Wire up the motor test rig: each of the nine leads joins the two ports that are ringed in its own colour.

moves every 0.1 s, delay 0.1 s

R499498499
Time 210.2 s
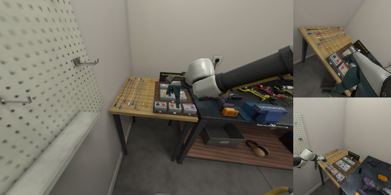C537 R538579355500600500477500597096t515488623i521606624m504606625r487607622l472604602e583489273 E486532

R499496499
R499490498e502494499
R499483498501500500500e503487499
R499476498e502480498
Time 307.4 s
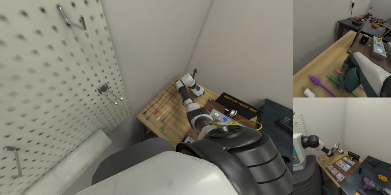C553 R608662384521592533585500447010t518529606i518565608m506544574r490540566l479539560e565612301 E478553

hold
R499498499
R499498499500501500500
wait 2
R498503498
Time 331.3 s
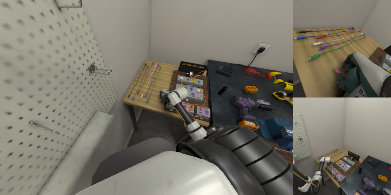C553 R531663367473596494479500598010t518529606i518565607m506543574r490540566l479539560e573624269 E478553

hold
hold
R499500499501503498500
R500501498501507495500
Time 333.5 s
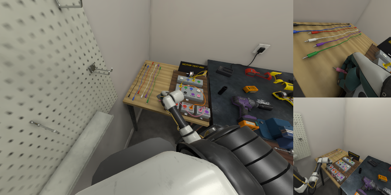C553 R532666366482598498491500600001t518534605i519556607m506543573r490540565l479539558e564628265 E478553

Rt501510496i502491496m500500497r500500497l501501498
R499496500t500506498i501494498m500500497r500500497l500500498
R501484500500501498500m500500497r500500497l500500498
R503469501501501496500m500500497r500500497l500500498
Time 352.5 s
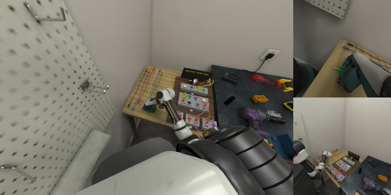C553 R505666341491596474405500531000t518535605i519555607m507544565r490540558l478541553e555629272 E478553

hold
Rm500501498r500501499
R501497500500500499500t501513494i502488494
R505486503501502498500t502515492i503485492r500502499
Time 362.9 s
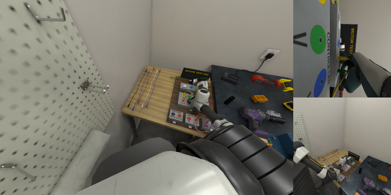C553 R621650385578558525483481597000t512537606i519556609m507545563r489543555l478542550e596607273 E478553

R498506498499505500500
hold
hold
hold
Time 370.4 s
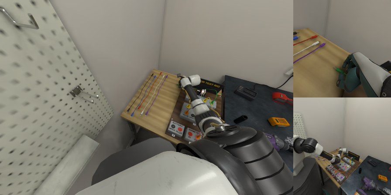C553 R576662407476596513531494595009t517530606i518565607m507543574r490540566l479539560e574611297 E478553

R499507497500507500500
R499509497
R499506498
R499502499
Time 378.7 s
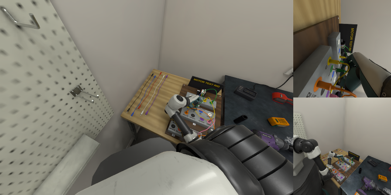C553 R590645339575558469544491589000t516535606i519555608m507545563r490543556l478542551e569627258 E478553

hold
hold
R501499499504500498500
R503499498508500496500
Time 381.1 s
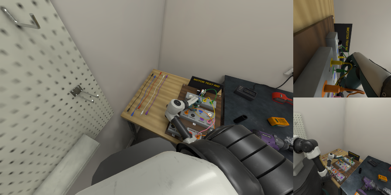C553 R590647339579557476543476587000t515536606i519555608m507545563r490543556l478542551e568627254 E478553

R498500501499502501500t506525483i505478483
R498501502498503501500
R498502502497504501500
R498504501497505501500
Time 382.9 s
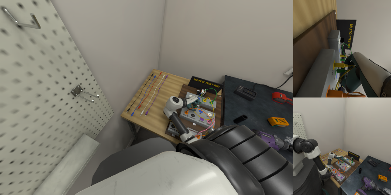C553 R590649339576557469550479584000t512537606i519555608m507545563r490543556l478542551e565628258 E478553

R498508498499486500500
R498507498498487500500
R498505498498491500500
hold
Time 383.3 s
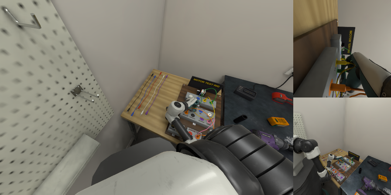C553 R590650340580557482535479591000t511537606i519555608m507545563r490543556l478542551e568627252 E478553

R498504498499498500500
hold
hold
R498504499
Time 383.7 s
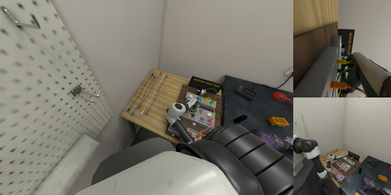C553 R590650340581556485532479592000t511537606i519555608m507545563r490543556l478542551e570626250 E478553

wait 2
R498505499498502501500
R498505499497505501500
R498506499497509501500
R498506500497512500500
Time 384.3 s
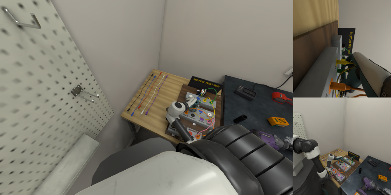C553 R590650340579557479538480590000t511537606i519555608m507545563r490543556l478542551e568627253 E478553

R498506500498514500500
R498505500498514500500
R498505500498509500500
R498505499498505500500
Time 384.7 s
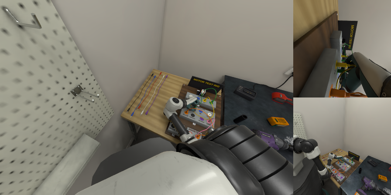C553 R590650339575557466553481583000t511537606i519555608m507545563r490543556l478542551e564628260 E478553

hold
hold
hold
hold
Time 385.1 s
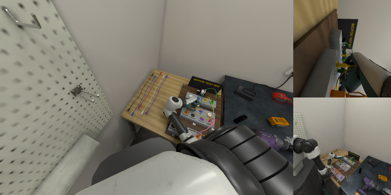C553 R590650339574557464554481582000t511537606i519555608m507545563r490543556l478542551e563628261 E478553

hold
R498502500t509522485i505479484m500500501
R498499500t507511494i502490492m500499505r500500503l501498502
R498498500t506498500i499504498m500498508r501496506l501499504
R498499500t505493501i499509500m500500506r501496507l501498505
Rt505492500i497510500m499500508r500498507
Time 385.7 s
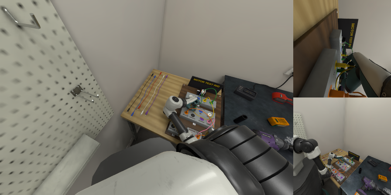C553 R590650339574557464554482582000t514536606i520556607m507544568r490542559l478540553e563628261 E478553

Rt503493501m499500505r499500506
Rt501497500i499502500m500500503l500500502
Rr500501503
Rt499501500r500501502l500500502
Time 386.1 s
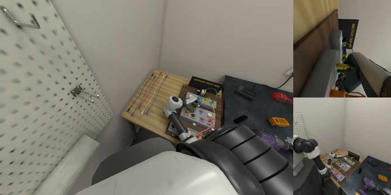C553 R590650339574556463554482582011t518528607i517566607m506543575r490540567l479539557e563628260 E478553

Ri500499500l500500502
R500499499
hold
Rr500500499
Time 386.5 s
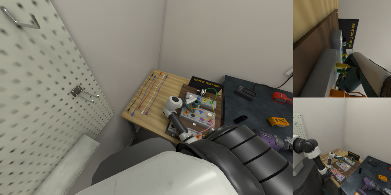C553 R590650339574556463554482582010t517529607i518565608m506544574r490541568l478539559e563628260 E478553

hold
hold
Rr500500499
Rr500500499
R496492501500500501500r500500499
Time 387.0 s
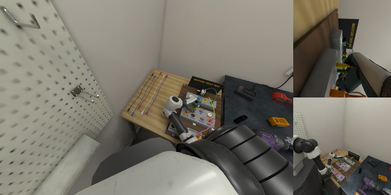C553 R590650339574556463554482582010t517529607i518565608m506544574r490540567l478539559e563628260 E478553

R491481504500498503500m499500500r500500499
R487470506500495505500
R487463506499492508500
R487461505498489511500
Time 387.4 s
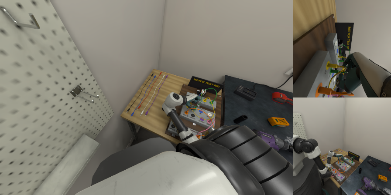C553 R586642340573560467551485585010t517529607i518565608m506544574r490540566l478539559e563628262 E478553

R486463503498487512500m501500500
R483467501498485513500
R480473501498485513500
R477480501498485513500
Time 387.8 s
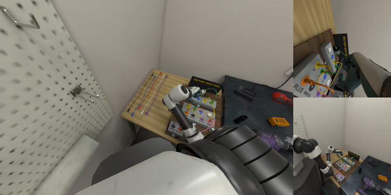C553 R579627342565574480532497595010t517529607i518565608m507544574r490540566l478539559e569626265 E478553

R474487501498486513500
R472492500497486513500
R471496501497485513500
R469500501497485514500
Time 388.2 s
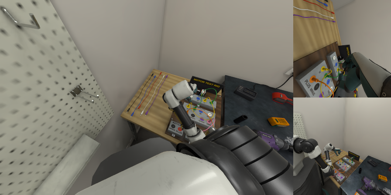C553 R568624343553584490511505599010t517529607i518565608m507544574r490540566l478539559e569626267 E478553

R468503500497486514500
R467506500496486513500
R467509500495486513500
R466512500495486514500
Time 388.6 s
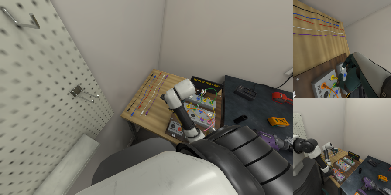C553 R554627344537593494489510599010t517529607i518565608m507544574r490540566l478539559e567626267 E478553

R466514499495486513500
R465515499495486513500
R465517499495486514500
R465518498494486514500
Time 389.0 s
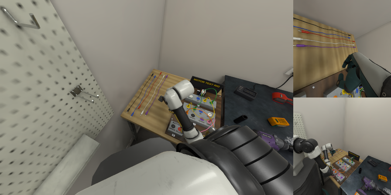C553 R539634343520598493467513593010t517529607i518565608m507544574r490540566l478539559e566627265 E478553

R467519497494487513500
R467520497495487513500
R466521497495486514500
R467521496494486514500
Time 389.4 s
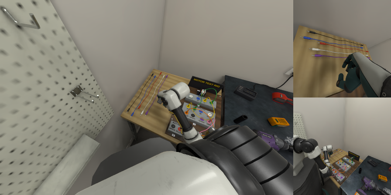C553 R525643342503599488446512583010t517529607i518565608m507544574r490540566l478539559e565628264 E478553

R469521496494487514500
R470521496495487515500
R470521495495488515500
R472521494496488514500
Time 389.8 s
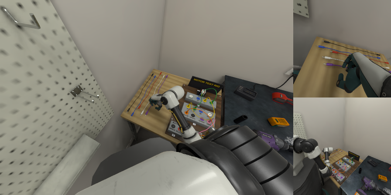C553 R512652340486597479429506571010t517529607i518565608m507544574r490540566l478539560e564628264 E478553

R474520494496489514500
R479518495497491511500
R486517497498494508500
R492513498499497505500
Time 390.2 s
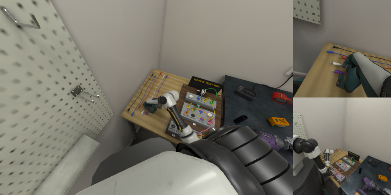C553 R503660338474592472420496560010t517529607i518565608m507544574r490540566l478539560e561629264 E478553

R496507499
R498502499
R499500500500500500500
hold
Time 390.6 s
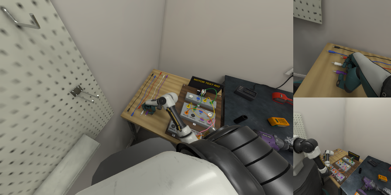C553 R502662338472592471420495560010t517529607i518565608m507544574r490540566l478539560e561629264 E478553

hold
R499499499
hold
hold
hold
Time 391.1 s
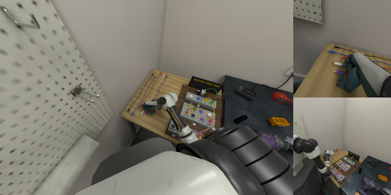C553 R502662337472592471420495560010t517529607i518565608m507544574r490540566l478539560e561629264 E478553

R499504500
R499508501
R499508501
R499505500
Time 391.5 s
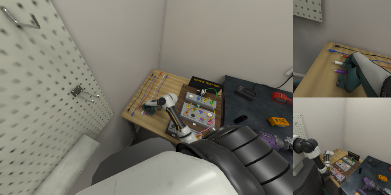C553 R502665338472592471420495560010t517529607i518565608m507544574r490540566l478539560e560629264 E478553

hold
hold
hold
hold
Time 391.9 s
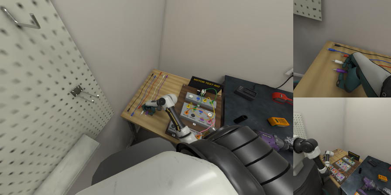C553 R502666338472592471420495560010t517529606i518565608m507544574r490540566l478539560e560629264 E478553

R499500500t500505500i500495500
hold
Ri501495500
R499500499i501495500
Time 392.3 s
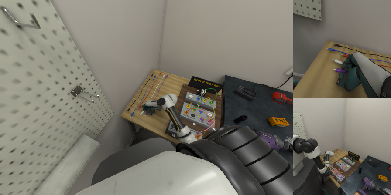C553 R502666338473592471420495560004t518533606i518561608m507544574r490540566l478539560e560629264 E478553

Rt500501500i501495500
Rt500501500i501495500
R499500500t500500499i500497498
Rt501506497i501493496m500500497r500500498l501500498
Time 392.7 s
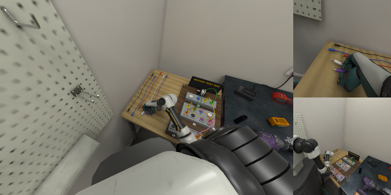C553 R502666338472592471420495560001t518534606i519557608m507544574r490540566l478539560e560629264 E478553

Rt501511494i502489493r500500497
Rt501512494i502489494m500500497r500500497l501501497
Rt500508496i501492496m500500497r500500497
Rt500505498i500495498m500500497r500500497l501501498
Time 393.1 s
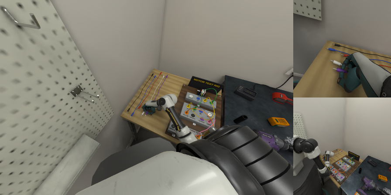C553 R502666338472592471420495560000t518535606i520556607m507544570r490540563l479540556e560629264 E478553

Rt500506497i500494497m500500497r500500497l500500498
Rt501508497i501492497m500500497r500500497l500500498
Rt501509496i502491496m500500497l500500498
Rt501511495i502490495m500500497r500501497l500501498
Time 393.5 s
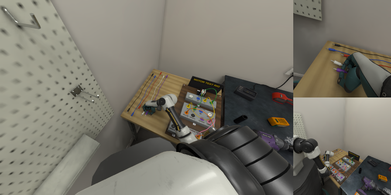C553 R502666338472592471420495560000t518535606i519555608m507544566r490540559l479540554e560629264 E478553

Rt501512494i502489493m500500497l500501498
Rt501513494i501488493m500501498r500501498l500501498
Rm500501498r500501498
hold
